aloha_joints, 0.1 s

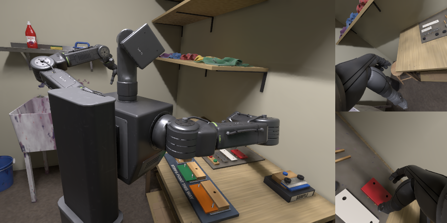R joints 90 39 -104 78 55 -64 80, 662 -258 81, 1 1 -100, 89 -46 1, 61, tips 13 2 105, 20 76 105, 5 76 105, -8 34 55, -18 32 50. L joints 39 119 -16 109 115 -69 10, 379 449 372, 0 0 -100, -100 0 0, 81, tips 13 10 103, 18 -89 104, 3 -90 105, -11 -90 102, -24 -88 86. Torso joints 670. Base. Camera -336 -435 559, 78 55 -31, 59 -81 6
[0.682, 2.081, -0.286, 1.909, 2.003, -1.201, 0.172, 1.00, 0.013, 0.010, 0.103, 0.018, -0.089, 0.104, 0.003, -0.090, 0.105, -0.011, -0.090, 0.102, -0.024, -0.088, 0.086, 1.575, 0.683, -1.816, 1.367, 0.961, -1.119, 1.391, 0.76, 0.013, 0.002, 0.105, 0.020, 0.076, 0.105, 0.005, 0.076, 0.105, -0.008, 0.034, 0.055, -0.018, 0.032, 0.050, 0.670, 0.000, 0.000, 0.000]

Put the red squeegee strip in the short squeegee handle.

[0.688, 2.081, -0.294, 1.913, 2.002, -1.198, 0.173, 1.00, 0.013, 0.010, 0.103, 0.018, -0.089, 0.104, 0.003, -0.090, 0.105, -0.011, -0.090, 0.102, -0.024, -0.088, 0.086, 1.526, 0.605, -1.843, 1.254, 0.929, -1.133, 1.513, 0.75, 0.013, 0.002, 0.105, 0.020, 0.076, 0.105, 0.005, 0.076, 0.105, -0.008, 0.034, 0.055, -0.018, 0.032, 0.049, 0.672, 0.000, 0.000, 0.000]
